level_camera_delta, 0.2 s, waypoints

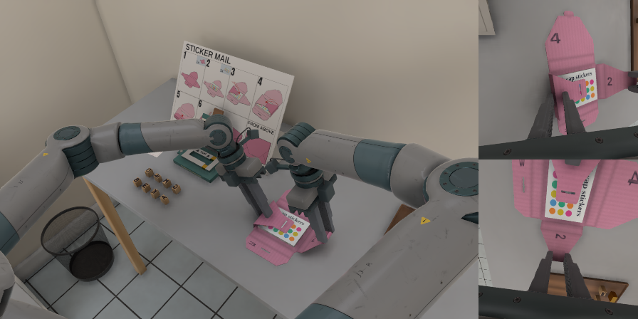R 130 775 521, 23 96 -18, 61 0 80, 23. L -13 821 627, 37 89 -27, 71 -46 -54, 18. Camera 845, -7 70 71, 100 10 0

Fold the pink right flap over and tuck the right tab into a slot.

R488490509493500490497 L500503500500500501499
